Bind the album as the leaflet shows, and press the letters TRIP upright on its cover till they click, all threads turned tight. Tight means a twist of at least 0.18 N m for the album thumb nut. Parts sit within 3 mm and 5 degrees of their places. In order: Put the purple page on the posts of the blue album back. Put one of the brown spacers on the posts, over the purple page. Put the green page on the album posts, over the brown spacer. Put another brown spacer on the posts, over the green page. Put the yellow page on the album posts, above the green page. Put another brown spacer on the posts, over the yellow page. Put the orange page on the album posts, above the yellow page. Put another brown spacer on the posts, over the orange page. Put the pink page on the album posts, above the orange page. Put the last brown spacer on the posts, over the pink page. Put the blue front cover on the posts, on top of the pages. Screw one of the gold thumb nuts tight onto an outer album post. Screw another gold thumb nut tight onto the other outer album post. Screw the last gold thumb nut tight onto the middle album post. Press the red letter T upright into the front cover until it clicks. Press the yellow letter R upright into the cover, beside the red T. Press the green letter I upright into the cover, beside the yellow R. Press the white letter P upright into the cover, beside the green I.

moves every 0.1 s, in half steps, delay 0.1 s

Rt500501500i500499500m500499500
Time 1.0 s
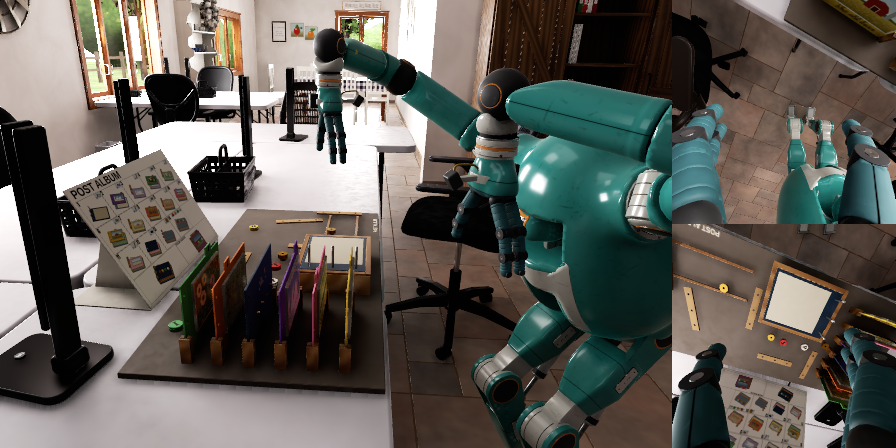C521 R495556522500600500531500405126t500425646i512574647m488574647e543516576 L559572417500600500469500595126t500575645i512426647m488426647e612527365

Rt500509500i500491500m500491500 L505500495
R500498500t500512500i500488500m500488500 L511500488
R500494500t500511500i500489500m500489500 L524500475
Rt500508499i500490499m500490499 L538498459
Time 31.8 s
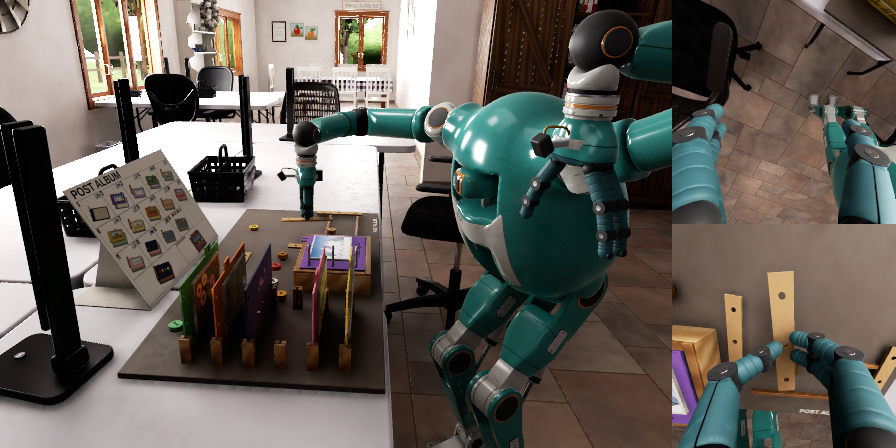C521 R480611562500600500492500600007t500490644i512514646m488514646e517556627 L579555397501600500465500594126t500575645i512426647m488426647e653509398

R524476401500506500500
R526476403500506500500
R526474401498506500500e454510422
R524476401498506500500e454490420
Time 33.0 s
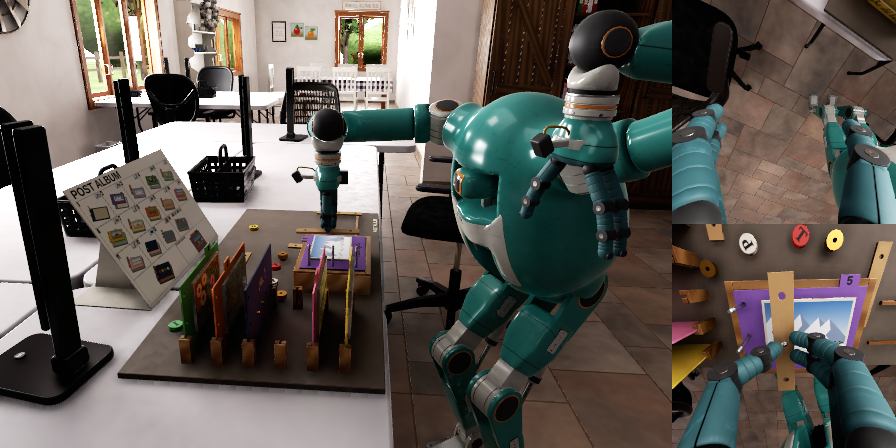C521 R497595499500600500505500600007t500490644i512514646m488514646e495550572 L579555397501600500465500594126t500575645i512426647m488426647e653509398

R516492438498504500500
R509500461
R504504480
R502504492
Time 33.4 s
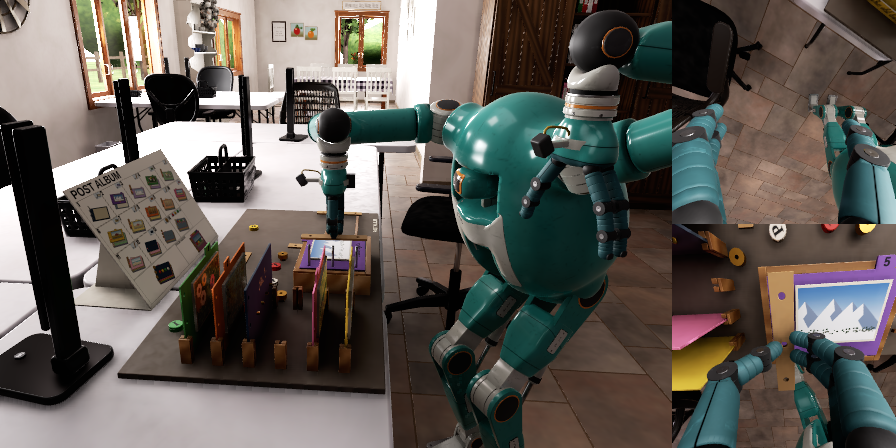C521 R499595489501600500507500600007t500490644i512514646m488514646e496550562 L579555397501600500465500594126t500575645i512426647m488426647e653509398

hold
R500502500
hold
hold
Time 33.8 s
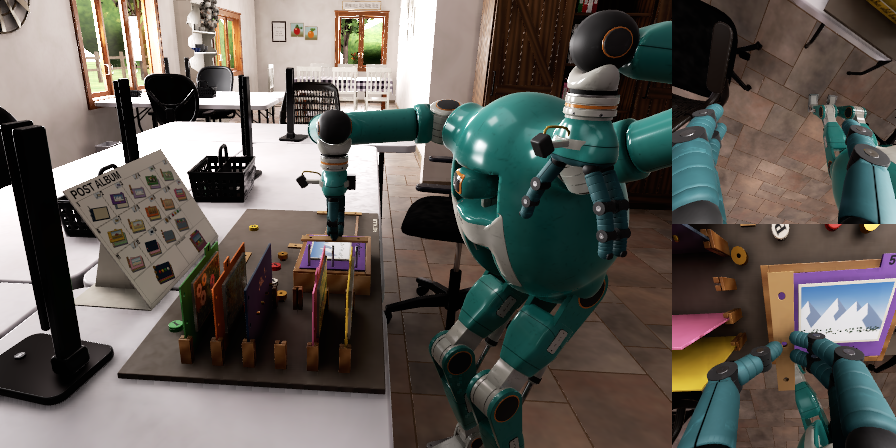C521 R499595489501600499507500600007t500490644i512514646m488514646e496550562 L579555397500600500465500594126t500575645i512426647m488426647e653509398

hold
R500500500502500500500
R498502500
R497504497
R497508495500500502500
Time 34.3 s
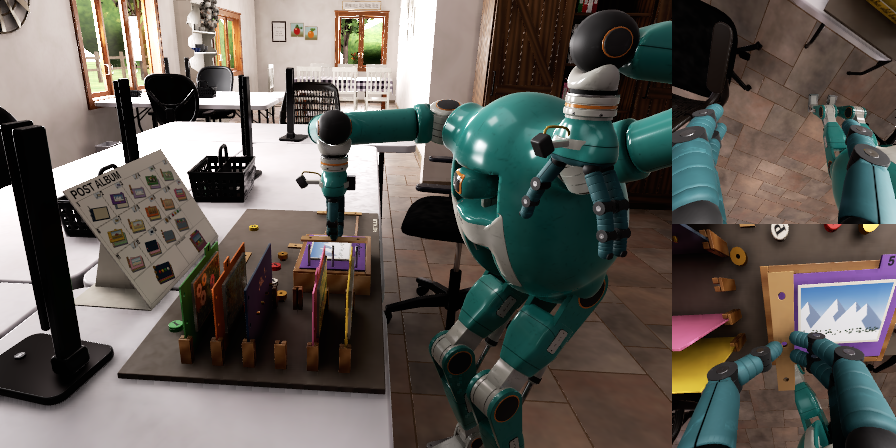C521 R499595489500600500507500600007t500490644i512514646m488514646e496550562 L579555397500600500465500594126t500575645i512426647m488426647e653509398

R497510495
R499510496
R498510498502502500500
R498510500
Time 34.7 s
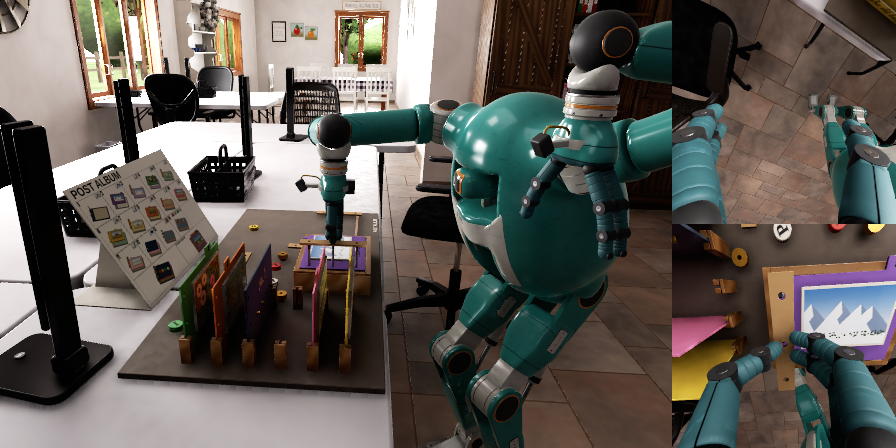C521 R498598488499600501507499600007t500490644i512514646m488514646e496551561 L579555397500600500465500594126t500575645i512426647m488426647e653509398

R498510500
R500512500
R500512500
R500512500
